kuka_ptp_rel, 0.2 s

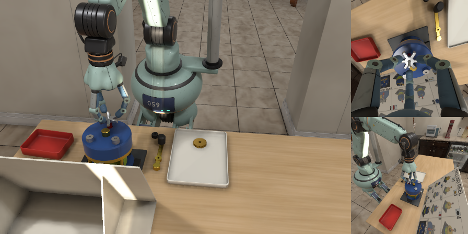R joints -1 21 77 -1 71 -48, 531 3 175, 0 -1 -100, 66 75 -1, 35, tips 0 -26 147, 22 13 147, -22 13 146. Torso joints 158. Base. Camera 1197 334 661, -80 -18 -57, -22 98 0

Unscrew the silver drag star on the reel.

PTP_REL {A1 -0.18, A2 -0.33, A3 0.52, A4 -0.36, A5 -0.57, A6 25.47}
GRIP(35.5)
